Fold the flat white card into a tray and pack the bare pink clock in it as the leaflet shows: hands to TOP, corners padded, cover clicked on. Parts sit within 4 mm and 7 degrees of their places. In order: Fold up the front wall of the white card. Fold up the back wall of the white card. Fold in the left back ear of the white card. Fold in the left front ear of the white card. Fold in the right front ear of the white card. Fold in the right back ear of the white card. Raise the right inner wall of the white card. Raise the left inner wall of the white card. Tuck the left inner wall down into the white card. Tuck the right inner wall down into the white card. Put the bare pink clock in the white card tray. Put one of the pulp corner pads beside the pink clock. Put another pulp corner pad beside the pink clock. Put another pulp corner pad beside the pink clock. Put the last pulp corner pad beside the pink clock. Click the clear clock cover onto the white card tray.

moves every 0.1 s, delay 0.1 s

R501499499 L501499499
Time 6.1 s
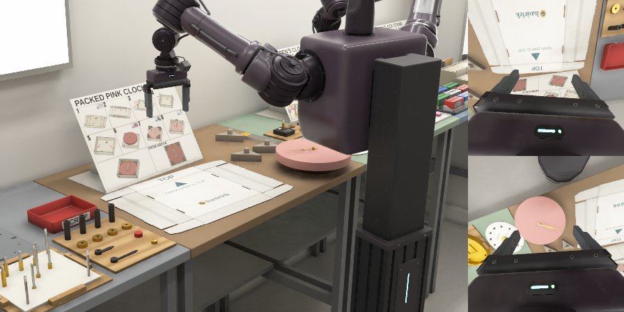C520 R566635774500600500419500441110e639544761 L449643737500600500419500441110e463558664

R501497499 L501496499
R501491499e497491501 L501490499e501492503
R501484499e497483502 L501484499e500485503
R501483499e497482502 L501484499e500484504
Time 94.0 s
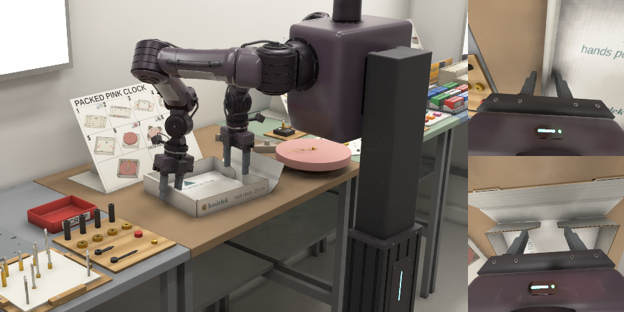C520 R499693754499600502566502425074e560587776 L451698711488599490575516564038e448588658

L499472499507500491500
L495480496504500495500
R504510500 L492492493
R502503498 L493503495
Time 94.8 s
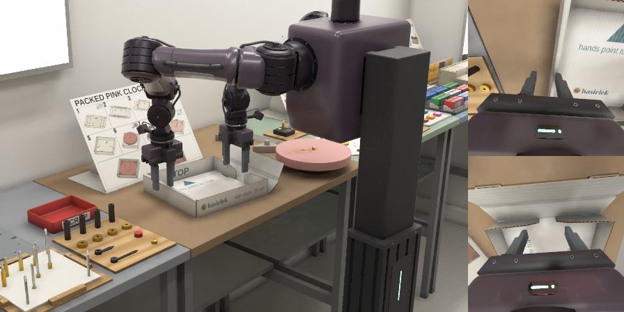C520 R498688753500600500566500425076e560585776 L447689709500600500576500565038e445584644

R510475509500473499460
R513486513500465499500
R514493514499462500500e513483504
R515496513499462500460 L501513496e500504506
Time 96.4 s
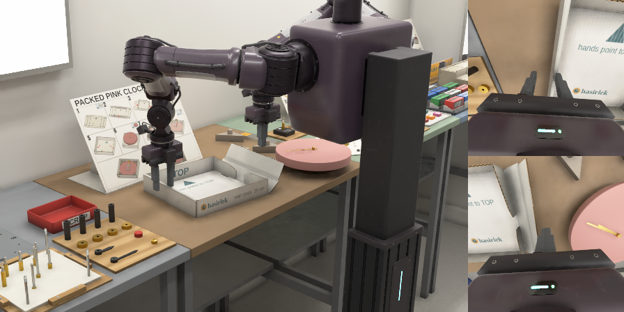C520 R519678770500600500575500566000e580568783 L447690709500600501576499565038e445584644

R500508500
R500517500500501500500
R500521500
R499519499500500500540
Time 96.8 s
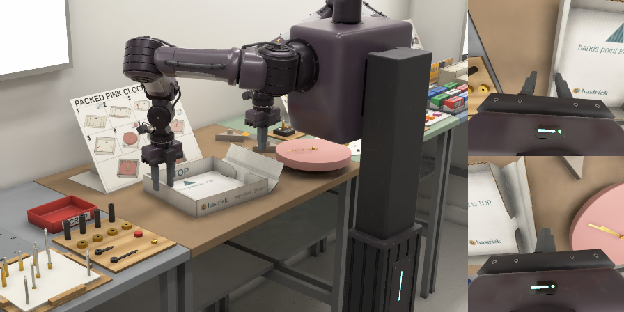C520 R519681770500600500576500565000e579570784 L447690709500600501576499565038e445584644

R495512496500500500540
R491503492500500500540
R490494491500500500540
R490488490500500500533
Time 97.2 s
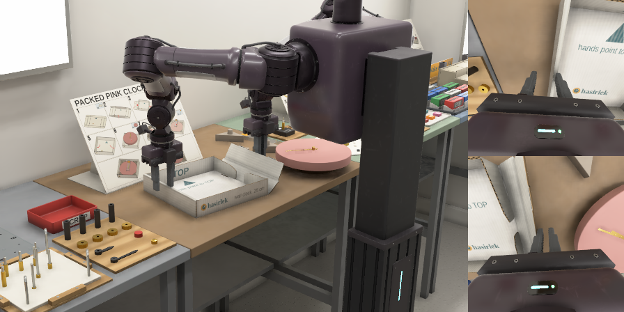C520 R518687768500600500576500565017e576574783 L447690709500600501576499565038e445584644

R490487491
R490489491
R489494490
R488500490
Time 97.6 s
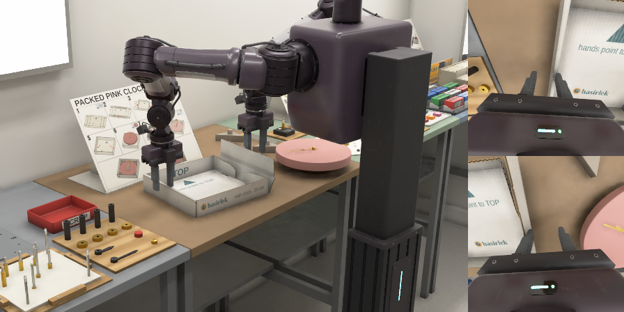C520 R513682764500600500576500565050e573572781 L447690709500600501576499565038e445584644

R485506487
R483510484
R483513484
R484516485
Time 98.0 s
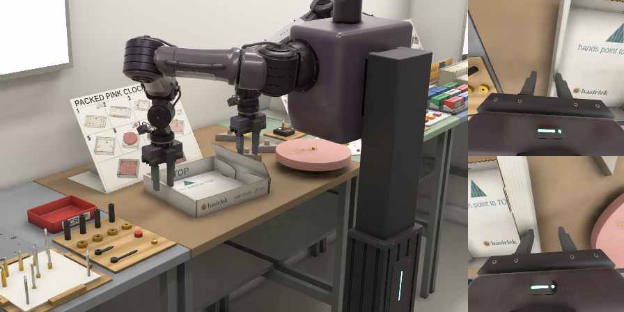C520 R507684759500600500576500565050e566574778 L447690709500600501576499565038e445584644

R486517487e481510489
R486516488
R491515491
R495515495500500500492
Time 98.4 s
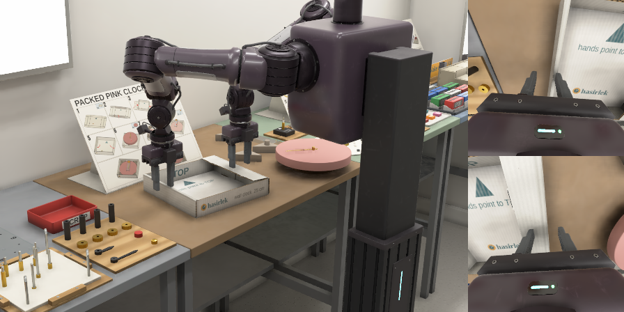C520 R501690754500600500576500565049e559578774 L447690709500600501576499565038e445584644

R498515498
R500515499500500500489
R501515500
R502517501500500499497
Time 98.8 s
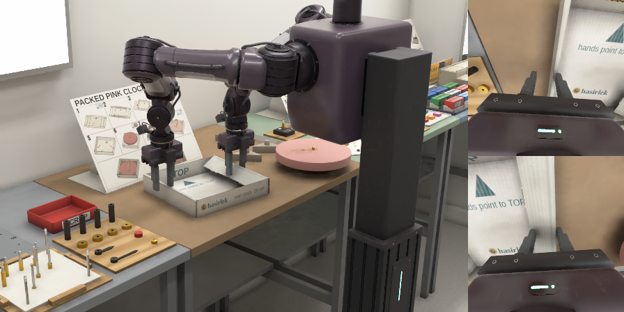C520 R499695752499600500576500565040e556582773 L447690709501600501576499565038e445584644

R502516501
R501514500
R502510500
R502506501500500500490
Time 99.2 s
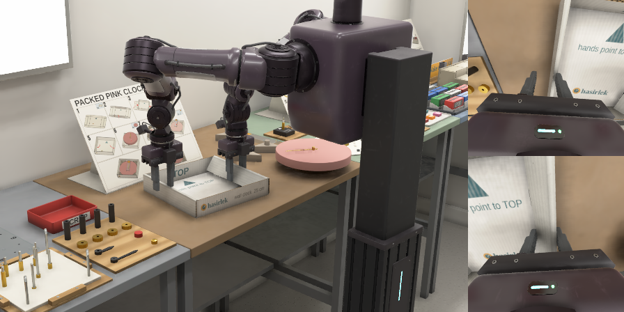C520 R499700752500600500576500565038e555585772 L447690709500600501576499565038e445584644

R504503503500500500462
R503501502
R504501503
R505502503
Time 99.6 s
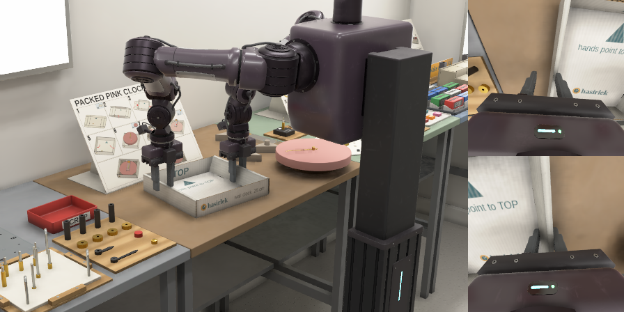C520 R500701753500600500576500565025e556586773 L447690709500600501576499565038e445584644

R505502504
R505502504
hold
hold
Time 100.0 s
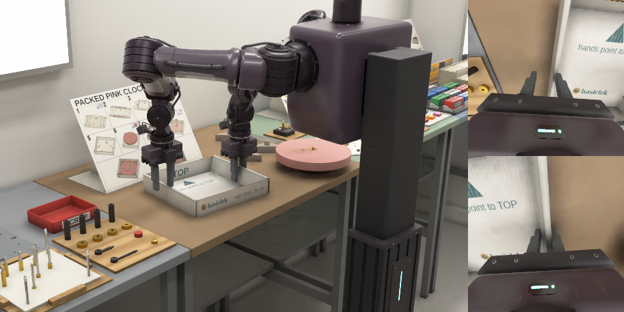C520 R501701754498600498576503565020e558586775 L447690709500600501576499565038e445584644

hold
hold
hold
hold
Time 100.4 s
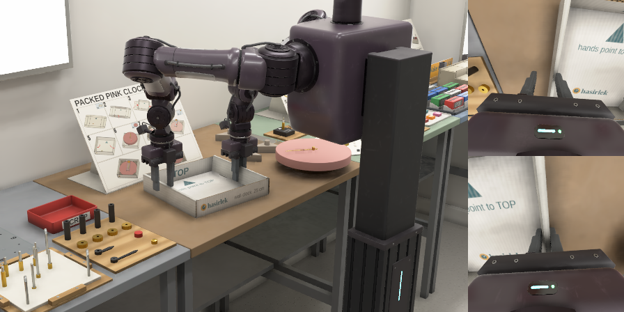C520 R501701754498600498576503565015e558586775 L447690709500600501576499565038e445584644

hold
hold
hold
hold
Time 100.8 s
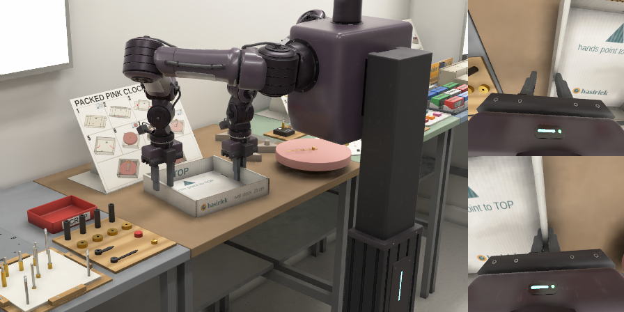C520 R502701755500600500576500565008e557585774 L447690709500600501576499565038e445584644

hold
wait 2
R502503501505499494500
R502504502510499488500
R503504503513500485500
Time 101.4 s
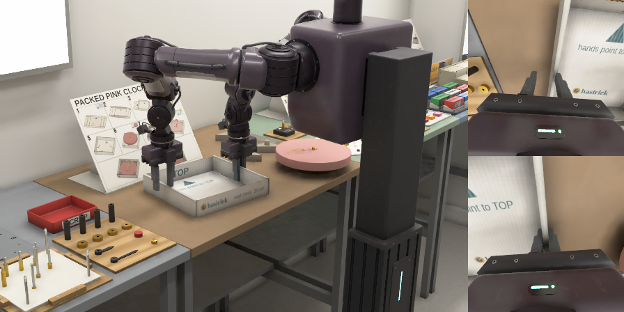C520 R502701755504600503576495565010e555585772 L447690709500600501576499565038e445584644

R503504503514500484500
R502504502511499488500e473513470
R501503501507499492521e485514481
R501503501
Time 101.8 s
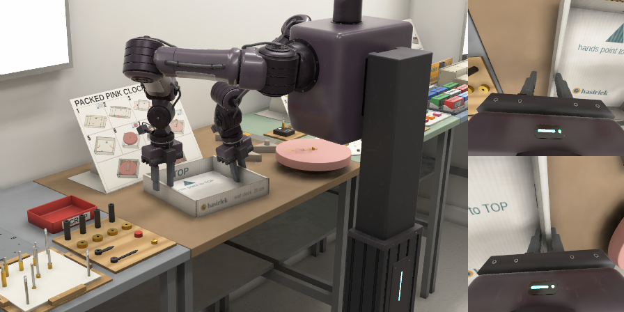C520 R502701755519597516574476563018e545588762 L447690709500600501576499565038e445584644

R501502501503500497500
R501498500500500501500
R497494497494499507500
R499488500492500508500
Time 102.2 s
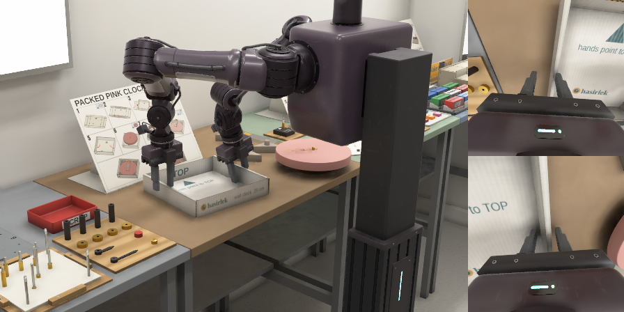C520 R503700755518597516574476563037e546588763 L447690709500600501576499565038e445585644

R500480501492500509500 L502511496
R501474500492500510500
R502472501493500509500
R506480505495500505500
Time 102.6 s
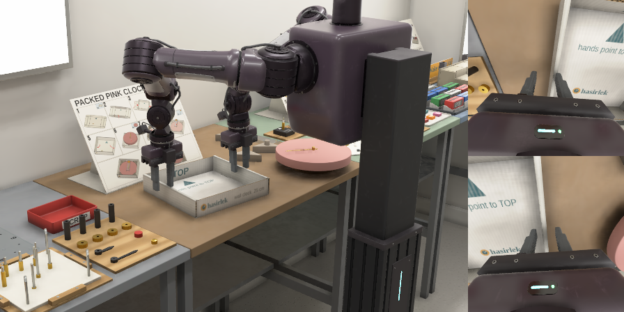C520 R502692755504600504576494565037e557582774 L447690709501600501576499565038e445584643

R509492508
R508503506
R504510503
R502514501
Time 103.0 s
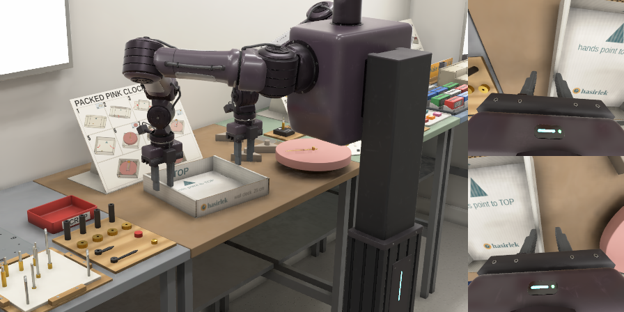C520 R505688758500600500576500565037e565580779 L447690709500600501576499565038e445584643

R500515500
R501514501
hold
L502511497498500500500
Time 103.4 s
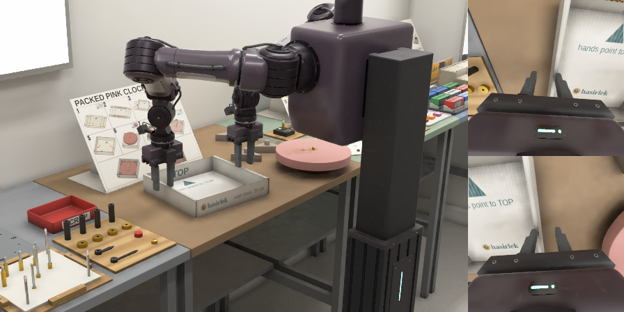C520 R505690757499600499576502565037e565581779 L447690709500600501576499565038e445585644

hold
R502512502 L502509496
R502501502 L502497496
R503488503502500498463 L505482498498500500462
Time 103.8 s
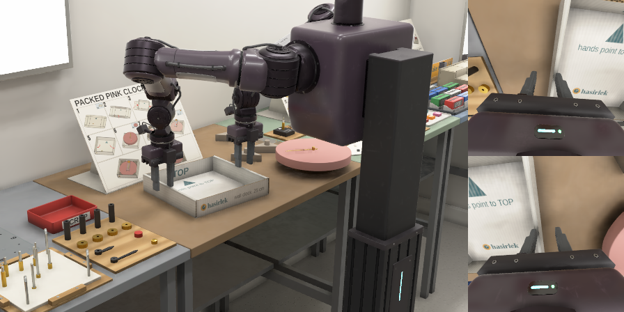C520 R505690758499600498576502565037e565581779 L447690708500600501576499565038e445585644

R509472508502499499500e509479502 L517471507499498501500e500485504
R520464513501497500500e520473507 L533469512500496501500e503485514
R531477523500495500500 L546481518500495501500
R537494531500494500500 L550495522499494500500
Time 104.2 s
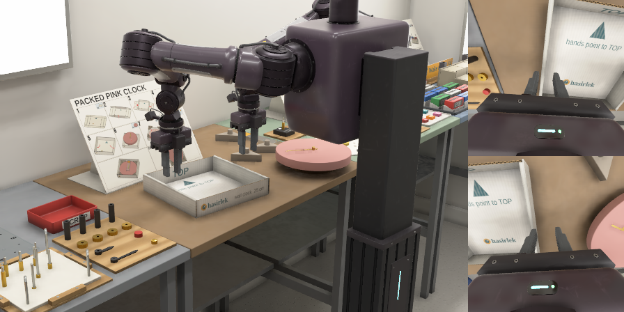C520 R510679762500600500573500568031e571574781 L456679712500600500573500568021e446580644

R537501535500494500500 L550502525499494500500
R536503535500494500500 L549504525500494500500
R536502533500493500500 L549503523500494500500
R536501532500493500500e538508508 L549502522500493500500e515505540
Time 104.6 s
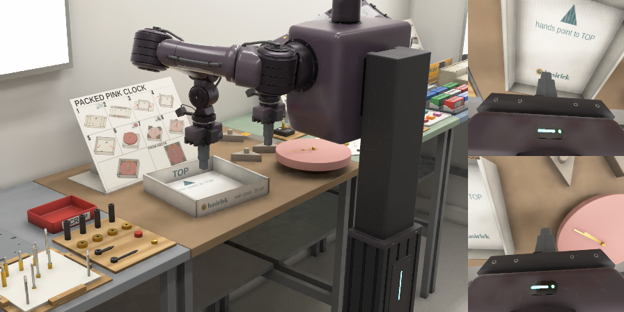C520 R526679778500600500567500574000e588571786 L478680723499600499566501575000e448581660

R537501532500494499500e540516507 L550501522501493500500e519503543
R538502533500494499500e537514504 L550501523501494500500e524497543
R537502533500493500500e536512501 L550502523500494499500e527498542
R537502533500493500500e533510498 L548502523500494500500e529504541
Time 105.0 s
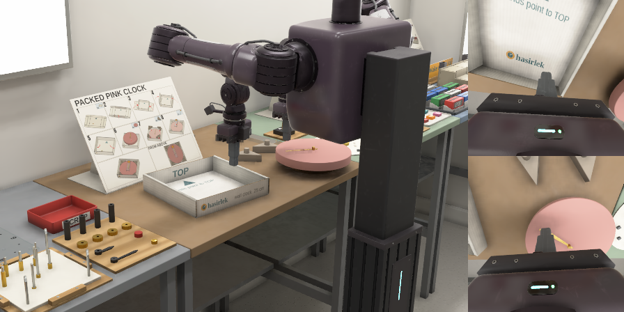C520 R540680791500600500560500580000e606575789 L497680732499600500560501580000e457582678

R536502533501494500500e528505497 L548502523501494500500e534502538
R534501531501494500500e525506496 L548502521501494500500e535498535
R530500527500494500500e520509496 L543501519500494500500e534502531
R526500522500495499500 L536501516500495499500e529505523
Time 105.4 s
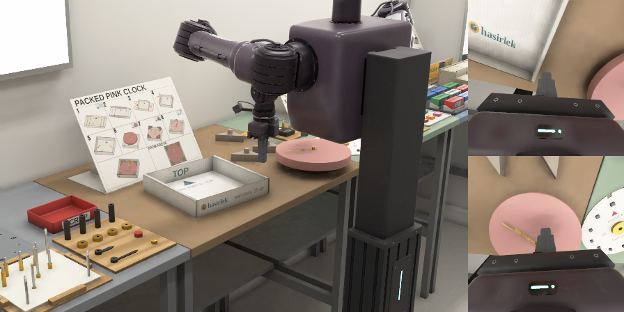C520 R558681807500600500551501586000e621579787 L521681744499600500551501586000e471582695

R518500515501497499500 L525501511501497499500
R510500508 L515501506501498500500
R504499502 L506500502
R501499500500499500500
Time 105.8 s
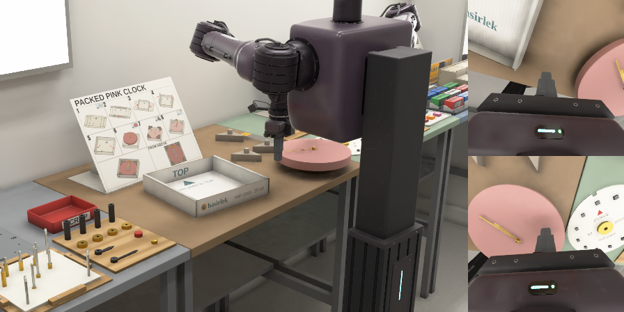C520 R565681813500600500547500588000e626580786 L531682748499600500547501588000e481583702

R500499499 L500499498
hold
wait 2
R500499497
R500498496 L499499496
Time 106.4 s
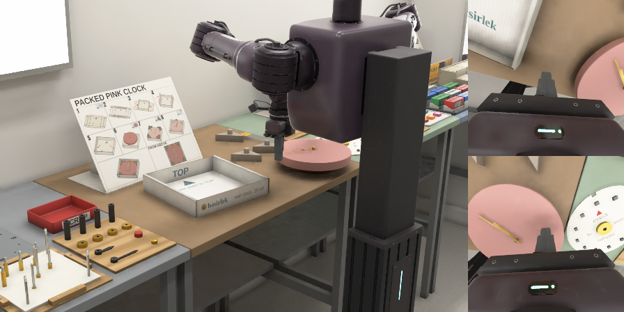C520 R565681814500600500546500589000e626580786 L531682748500600500547500588000e481584703

hold
hold
L500500498
hold
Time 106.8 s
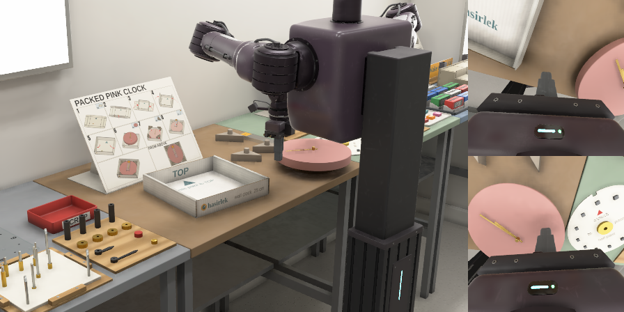C520 R565681813500600500546500589000e627580785 L531682748500600500547500588000e481583702

B500499499
B501493495
B504482488
B506472482
B506469480
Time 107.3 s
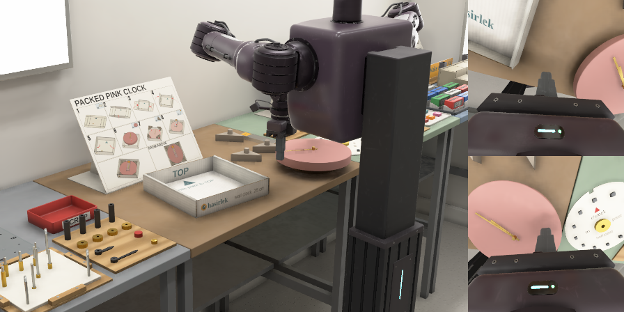C520 R569680815500600500548500588000e631580787 L534682750500600500548500588000e484584707

B504477485
B502490493
hold
hold
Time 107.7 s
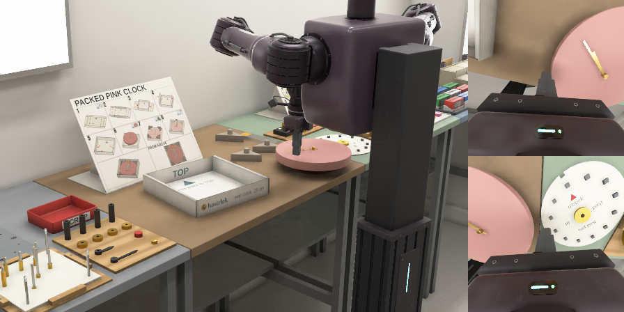C520 R585682826499600499552501585000e643580793 L546682763499600499552502585000e492584719

hold
hold
hold
hold
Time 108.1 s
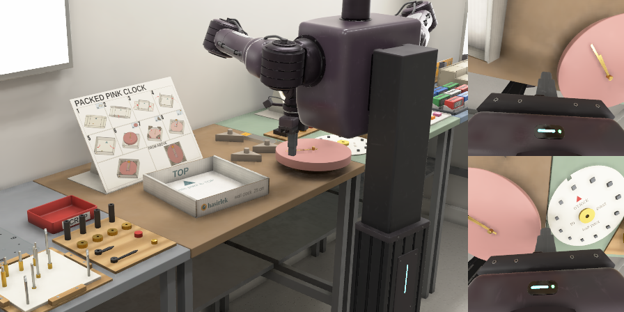C520 R581680823500600500551500586000e642580792 L543682759500600500552500586000e491584718

hold
hold
hold
R496506498500498500500 L501506499500498500500
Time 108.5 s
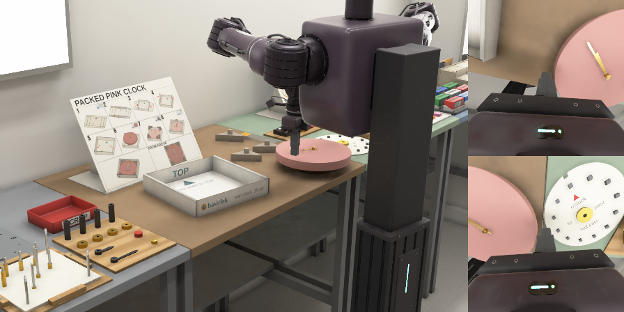C520 R583681824500600499552500586000e642580792 L544682761499600500552501585000e491584718

R495515499500497500500 L504513500500497500500
R496521499500497500500 L505519500500497500500
R498521498e491513504 L503520500
R499517497e496512503 L502517499
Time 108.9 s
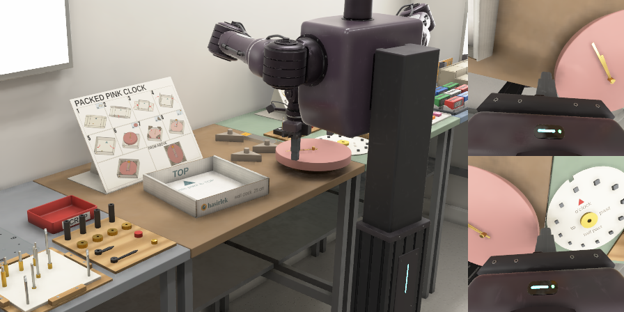C520 R580687824500600499549500587000e639582794 L545687761500600500549501587000e493587719

R499512497e495508502 L501512499
R498506495 L502506501
R496500492 L503501505
R496498492 L503499506
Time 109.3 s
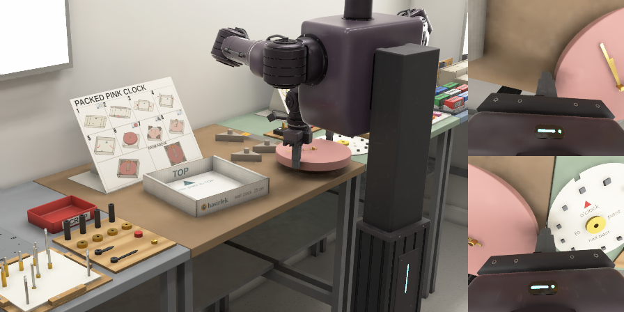C520 R580693823500600499548500588000e638586794 L546693761500600500549501587000e495591720

R497499492 L503500505
R498499493500499500500
R497500494
hold
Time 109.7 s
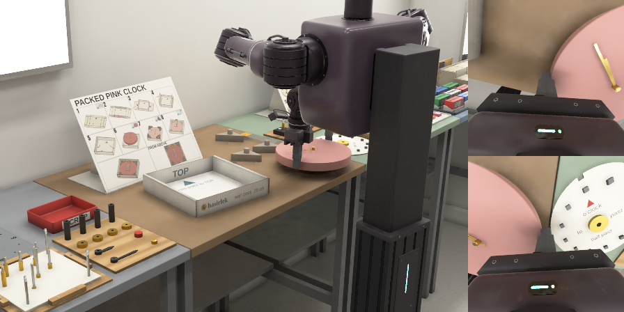C520 R579692821500600501548499588000e638586794 L547693763499600499549502587000e497591721

hold
R496487493 L501487502
R495476490499501501500 L497476501502501499500
R488474481499505501500 L484474496502505499500
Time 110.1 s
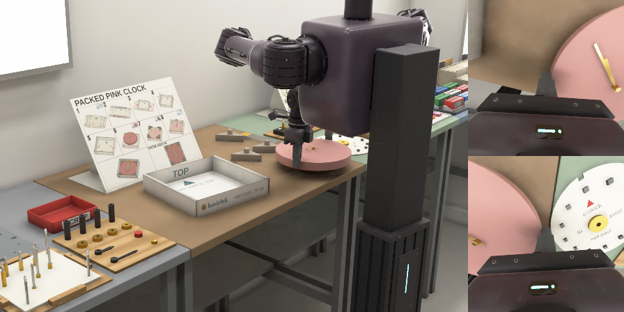C520 R579692821501600501548499588000e638585794 L547692763499600498549502587000e496590721

R481480471498509501500 L469480490502509499500
R476489464498511500500 L460487488501512498500
R474495462499512500500 L456494487501513498500
R474498461499513501500e482500505 L457497488501513499500e473488478
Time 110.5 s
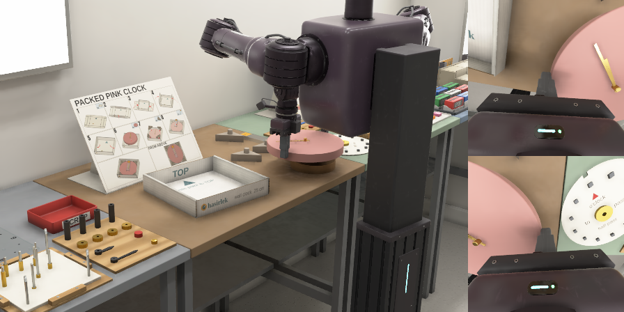C520 R573683812501600501559499581000e637583794 L534683759499600499559502581000e485583714

R474499461499513501500e479500505 L459498489502513499500e475488477
R473499460499513501500e475501506 L459497489502514499500e476489475
R472498459498513501500 L459497488501514499500e478492475
R471498459498512501500 L460498489501513499500e481491476
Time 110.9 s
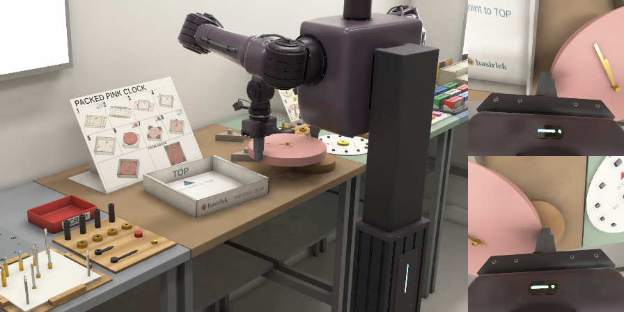C520 R563683798501600501574498568000e629584797 L513683753499600499573501568000e473578703

R470498459499512501500 L460498489502513499500
R469498459499513502500 L461497490502514499500
R469498459499513502500 L462498489501514499500
R468498458499513501500 L462498490501514499500
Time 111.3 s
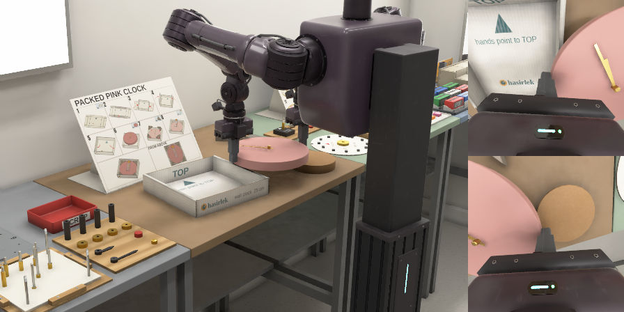C520 R552683782501600501585499552000e616585798 L494683748499600499585501552000e465574693

R468498458499513501500e456503496 L463498490501514499500
R467498458499513502500e453495492 L464498491501513499500e490501480
R466498458499513502500e453496489 L465498491501513499500e490506480
R466498459499513501500e454501486 L466499490501514499500e490510480
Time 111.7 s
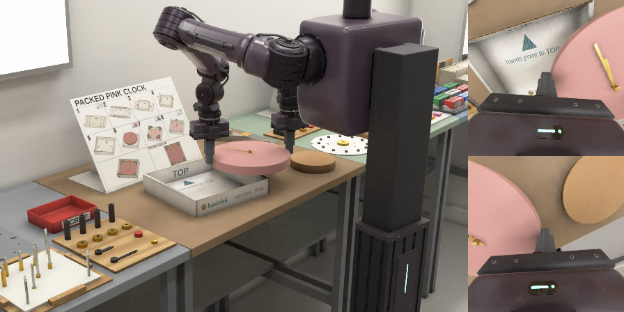C520 R539683765501600500594499534000e598586796 L476683743499600499594501534000e460573683

R465497458499513502500e453496481 L466498490501514499500e492507483
R465498458500513502500e454497478 L468499490501514499500e494504485
R464498460500514502500e457504476 L469498491501514499500e495507487
R464498460499514502500e459502473 L470498491500513499500e496507490
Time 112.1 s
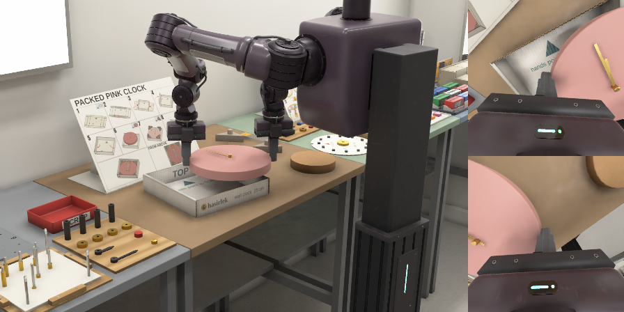C520 R525683748502600501599498515000e578585789 L459683739499600500599501515000e456575675

R465497461499513502500e461496470 L472498492500513499500e497507493
R470497468500510502500e469497473 L478498493500511499500e497508493
R477498477500507502500e478497478 L486500494500508499500
R487501488499504502500e488496487 L496502497
